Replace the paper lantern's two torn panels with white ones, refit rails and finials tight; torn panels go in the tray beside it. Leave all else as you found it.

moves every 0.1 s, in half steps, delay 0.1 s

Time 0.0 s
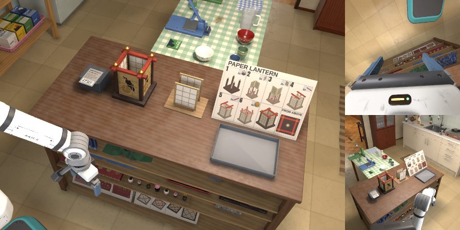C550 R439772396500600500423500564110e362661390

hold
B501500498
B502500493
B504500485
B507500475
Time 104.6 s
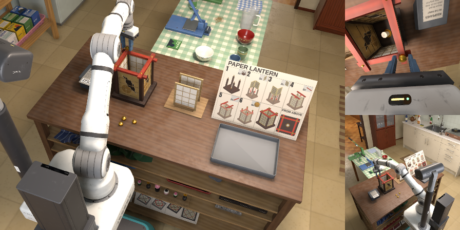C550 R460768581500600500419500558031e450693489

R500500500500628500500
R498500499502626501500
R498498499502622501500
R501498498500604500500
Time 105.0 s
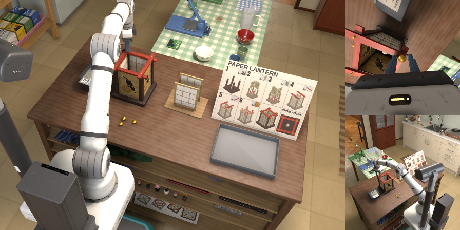C550 R460768581500600500494500600031e450694489

R500500500500576500469
R500500500500518500500
R500498500500462500500
R500498500500414500500
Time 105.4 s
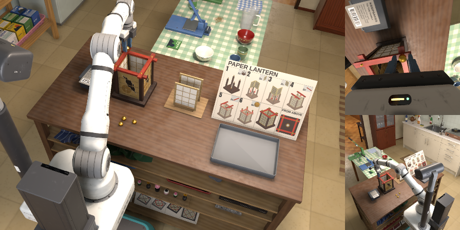C550 R460768581500600500544500590029e450693489

R500500500500388500500
R500500500500374500500
R500500500500374500500
R500500500500374500500
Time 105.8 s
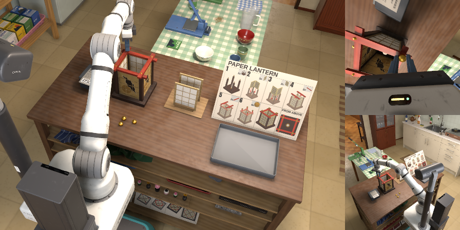C550 R460768581500600500475500597021e450693489

R501500498500374500500
R501500498500372500500
R501500498500372500500
R501500498500374500500
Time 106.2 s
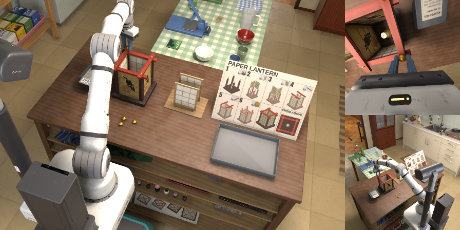C550 R460768581500600500409500542021e450693489

R501500498500374500500
R501500498500374500500
R501500498500372500500
R501500498500372500500
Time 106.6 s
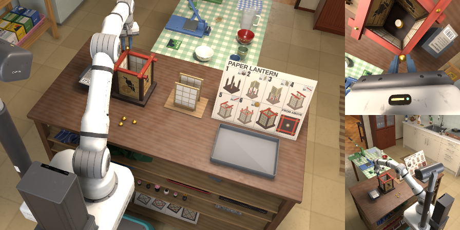C550 R460768581500600500410500456021e450693489

R501500498501374498500
R503500499501374498500
R503500499501374498500
R503500499500374500500
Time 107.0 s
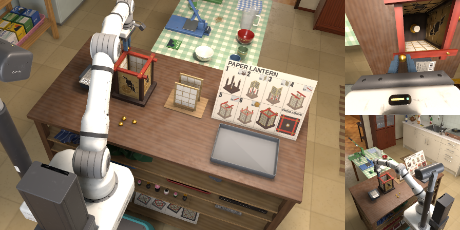C550 R460768581500600500477500403021e450693489

R503500499500372500500
R503500499501372498500
R503500499501376498500
R502500501500396500500
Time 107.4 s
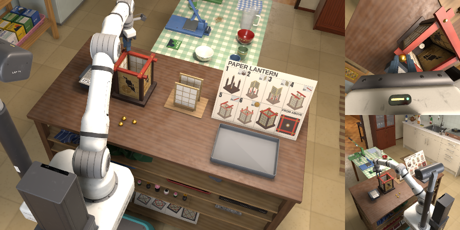C550 R460768581500600500561500421021e450693489

R502500501500420500500
R502500501500454500500
hold
hold
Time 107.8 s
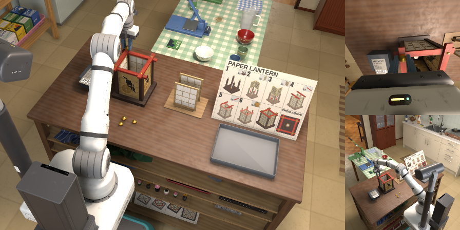C550 R460768581500600499594500467021e450694489

hold
R502500501500528500510
R502500501500560500500
R500500500500592500500
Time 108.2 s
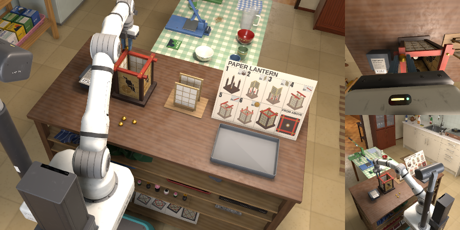C550 R460768581500600499593500463023e450694489

R498500499501612498500
R498500499501624498500
R500500500500626500500
R500498500500628500500
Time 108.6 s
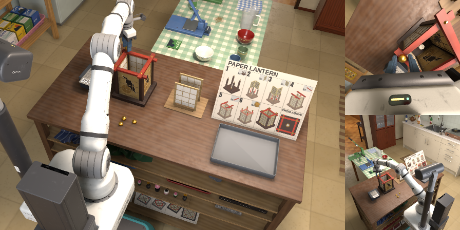C550 R460768581500600500545500411031e450693489

R500498500500628500500
R500500500500626500500
R501500498500626500500
R501500498500626500500
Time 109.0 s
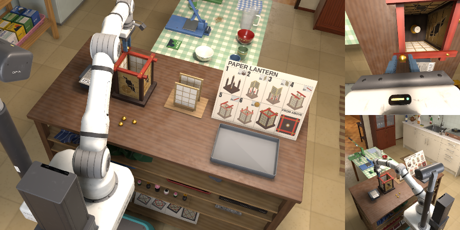C550 R460768581500600500459500409031e450694489

R498498499500626500500
R500498500500626500500
R500500500500628500500
R500500500500628500500
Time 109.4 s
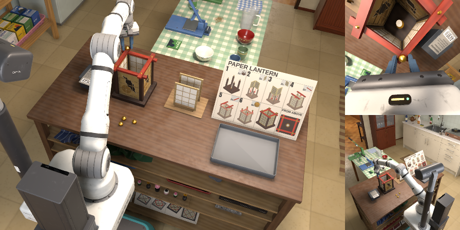C550 R460768581500600500403500474031e450693489

R500500500500626500500
R500500500500626500500
R500500500500626500500
R500498500500626500500
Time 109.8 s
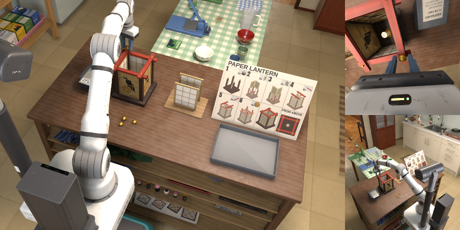C550 R460768581500600500419500559031e450694489

R498498499500626500500
R501500498500628500500
R501500498502624501500
R500500500502604501500
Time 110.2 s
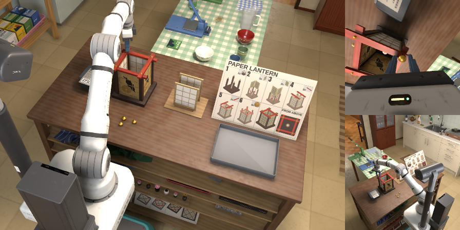C550 R460768581500600499494501600031e450694489

R498498499500574500469
R500500500500518500500
R500500500500462500500
R500500500500414500500
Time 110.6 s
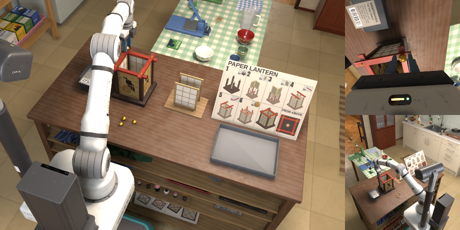C550 R460768581500600500544500590029e450693489

R500498500500388500500
R500498500500376500500
R500498500500374500500
R498498499500372500500
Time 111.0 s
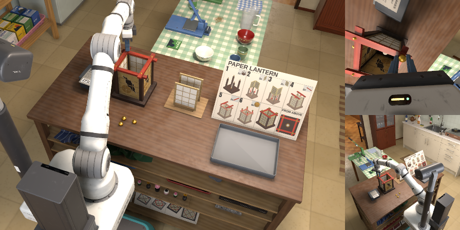C550 R460768581500600500475500597020e451694489

R498498499500372500500
R499498497500374500500
R499498497500374500500
R501498498500374500500
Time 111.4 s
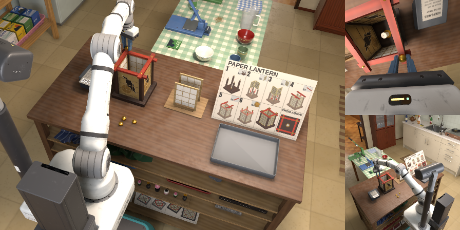C550 R460768581500600499409500542020e450694489

R501498498500372500500
R501498498500374500500
R501498498500374500500
R501498498500374500500
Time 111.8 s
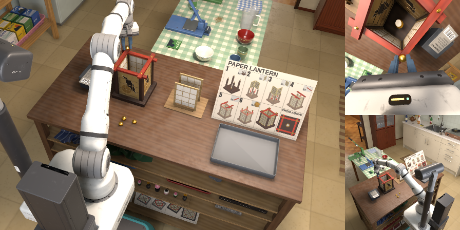C550 R460768581500600500410500456020e450694489

R501498498500372500500
R503498499500372500500
R503498499500374500500
R503498499500374500500
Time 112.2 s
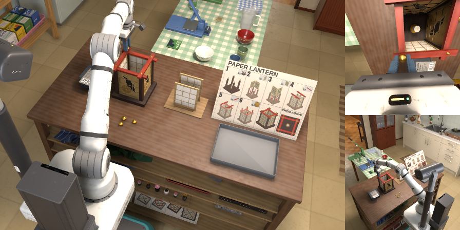C550 R460768581500600500477500403020e450693489

R503498499500374500500
R503498499500374500500
R503498499500376500500
R502498501500394500500
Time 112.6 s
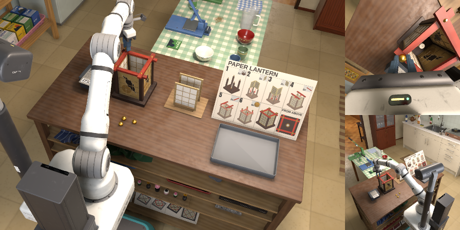C550 R460768581500600500561500421020e450693489

R500498500500420500500
R500498500500456500500
R500498500500482500500
hold
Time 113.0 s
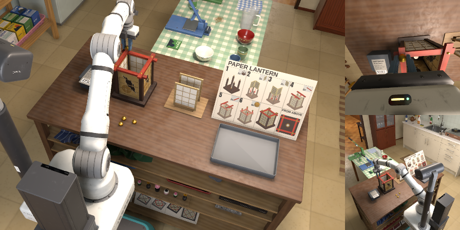C550 R460768581500600500594500467020e450693489

hold
R500498500500528500510
R500498500500558500500
R500498500500592500500
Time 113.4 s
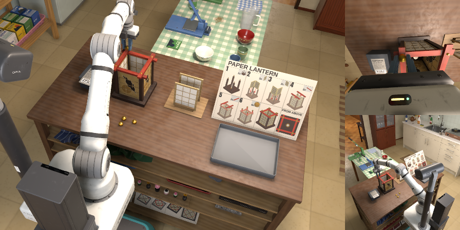C550 R460768581500600499593500463020e450694489

R500498500500612500500
R500500500500624500500
R500500500500626500500
R501500498500626500500
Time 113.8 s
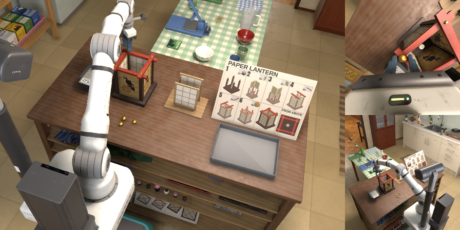C550 R460768581500600500545500410030e450694489

R501500498500626500500
R498500499500628500500
R498500499500628500500
R500500500500626500500
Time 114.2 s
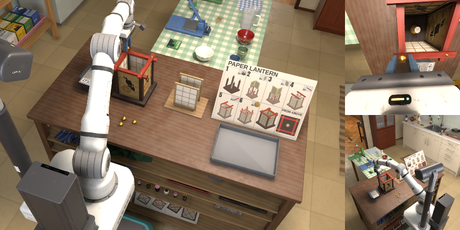C550 R460768581500600500459500409030e450693489

R500498500500626500500
R500498500500626500500
R500500500500626500500
R500500500500626500500
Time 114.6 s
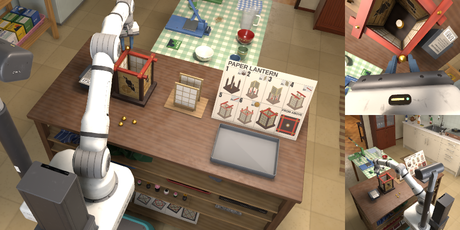C550 R460768581500600500403500474030e450693489

R500500500500628500500
R500500500500628500500
R501500498500626500500
R501498498502626501500
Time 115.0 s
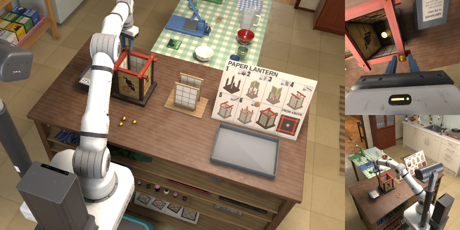C550 R460768581500600500419501559030e450694489

R501498498502626501500
R498498499500626500500
R500500500500624500500
R499500502500606500500
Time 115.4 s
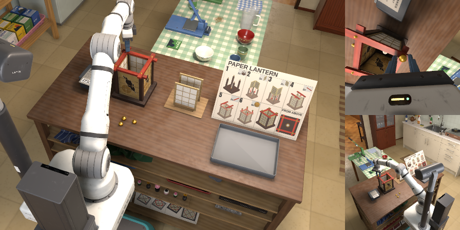C550 R460768581500600500494500600030e450693489

R500500500500576500469
R500500500500518500500
R498500499500460500500
R499498497500414500500
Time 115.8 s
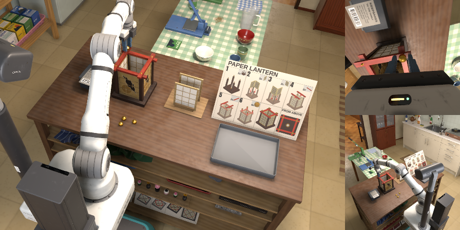C550 R460768581500600499544500590028e450694489

R501498498500388500500
R501498498500376500500
R501498498500372500500
R501498498500372500500
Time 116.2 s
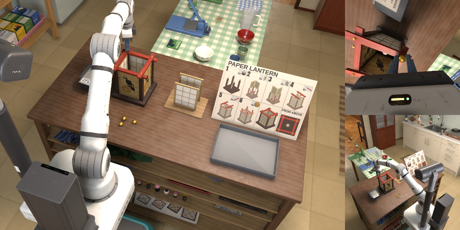C550 R460768581500600500475500597021e450693489

R501498498500374500500
R501498498500374500500
R501498498500374500500
R501498498500372500500
